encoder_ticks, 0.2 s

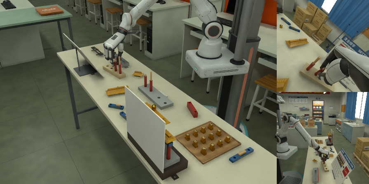R joints 15 27 105 50 37 -102, 687 -47 83, 4 3 -100, 87 49 5, 3, tips 21 47 177, 23 82 179, 9 62 105, -14 57 94, -30 55 85. Torso joints 476. Base. Camera 788 1483 781, -14 -84 -52, -98 18 -2
2221,2358,3240,2622,2468,884,3,21,47,177,23,82,179,9,62,105,-14,57,94,-30,55,85,476,0,0,2048

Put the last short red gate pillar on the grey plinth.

2221,2358,3241,2622,2468,883,0,22,54,175,24,75,176,9,62,102,-14,58,91,-30,55,83,476,0,0,2048
